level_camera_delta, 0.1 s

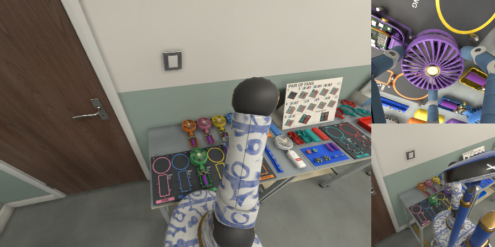R 280 675 455, 0 100 0, -20 0 98, 90, tips 0 -54 147, 45 26 147, -45 26 147. Base. Camera 730, 0 73 69, 100 0 0

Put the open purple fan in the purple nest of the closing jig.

R500507499500500500485t500508499i489494499m512493499 B500500500
